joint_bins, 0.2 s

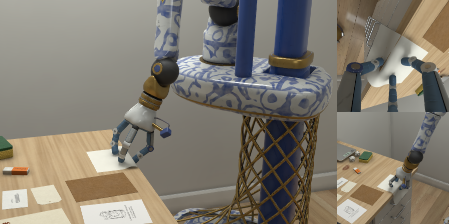R joints -81 53 12 105 -85 26 121, 136 526 768, 32 31 -90, 64 63 44, 46, tips 0 -32 146, 27 14 146, -27 15 147. Torso joints 538. Camera -562 1726 1362, 41 -86 -32, -90 -44 2

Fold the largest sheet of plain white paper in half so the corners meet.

158 135 159 109 184 144 51 77 128 128 128 123 129 127 130 127 128 128
